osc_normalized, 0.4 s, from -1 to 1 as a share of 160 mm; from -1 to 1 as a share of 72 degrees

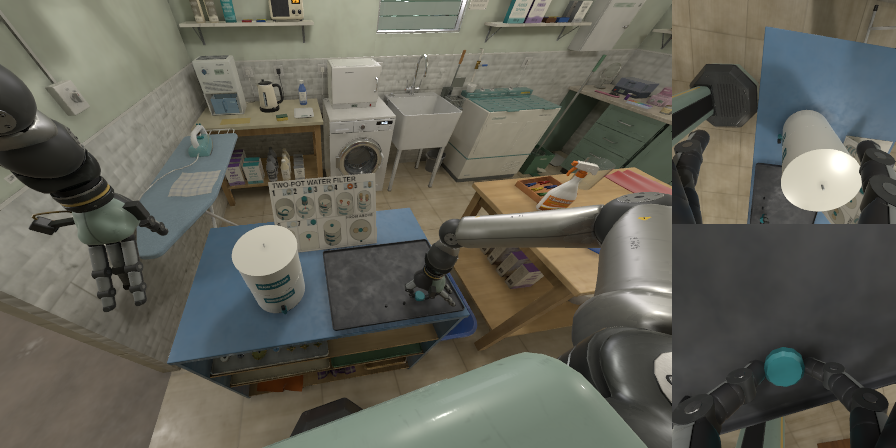R 401 -404 884, -1 -1 -100, -41 -91 1, 30, tips 0 -25 146, 23 101 130, 0 24 147, -23 102 130. L 486 263 1252, 0 0 -100, 100 -6 0, 126, tips 0 75 145, 23 -103 129, 0 -74 147, -23 -103 129. Base. Head -16 46. Camera 132 -23 1620, 67 -19 -72, -27 -96 0

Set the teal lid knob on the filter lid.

[0.001, -0.003, 0.047, 0.000, 0.000, 0.000, 0.79, 0.000, 0.103, -0.059, 0.000, -0.047, 0.038, 0.000, -0.133, -0.098, 0.000, -0.049, 0.038, 0.000, 0.000, 0.000, 0.000, 0.000, 0.000, -1.00, 0.000, 0.000, 0.000, 0.000, 0.000, 0.000, 0.000, 0.000, 0.000, 0.000, 0.000, 0.000, 0.000, 0.000, 0.000, 0.000, 0.000]
